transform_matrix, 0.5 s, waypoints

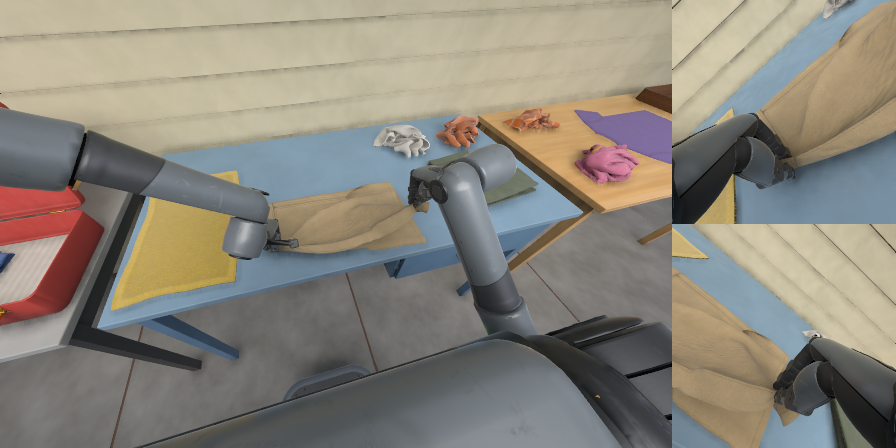R 480 -328 957, 6 0 -100, 100 0 6, 0, tips 15 38 124, 24 50 125, 6 51 125, -13 48 121. L 509 63 839, 0 0 -100, -99 10 0, 0, tips 17 -38 125, 24 -53 126, 6 -53 125, -13 -48 121. Base. Head -14 52. Camera 122 -19 1390, 60 -15 -78, -25 -97 0
right matrix: 0.000 0.998 0.059 0.480 1.000 0.000 0.000 -0.328 0.000 0.059 -0.998 0.957; gripper: 0.000; thumb: 0.015 0.038 0.124; index: 0.024 0.050 0.125; middle: 0.006 0.051 0.125; ring: -0.013 0.048 0.121
left matrix: -0.103 -0.995 0.005 0.509 -0.995 0.103 -0.002 0.063 0.001 -0.005 -1.000 0.839; gripper: 0.000; thumb: 0.017 -0.038 0.125; index: 0.024 -0.053 0.126; middle: 0.006 -0.053 0.125; ring: -0.013 -0.048 0.121
base: 0.000 0.000 0.000
head: -0.250 0.901

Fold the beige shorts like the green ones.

right matrix: 0.000 0.998 0.058 0.481 1.000 0.000 0.000 -0.328 0.000 0.058 -0.998 0.957; thumb: 0.020 0.068 0.110; index: 0.022 0.032 0.117; middle: 0.006 0.042 0.120
left matrix: -0.100 -0.995 0.005 0.512 -0.995 0.100 0.000 0.064 -0.001 -0.005 -1.000 0.836; thumb: 0.021 -0.070 0.109; index: 0.022 -0.033 0.117; middle: 0.006 -0.045 0.120
